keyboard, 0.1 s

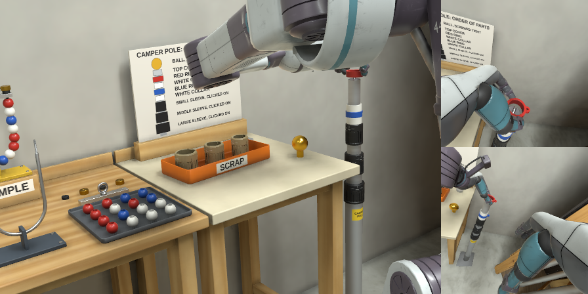R 626 201 1493, 0 100 0, -18 0 98, 119, tips 21 -14 152, 30 130 154, 6 130 155. L 393 291 1707, 47 70 53, 75 -1 -66, 28, tips 21 -24 153, 22 -90 154, 9 -56 79. Camera 1367, -2 29 96, 100 7 0

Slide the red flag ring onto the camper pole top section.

L> f2 s1 x16
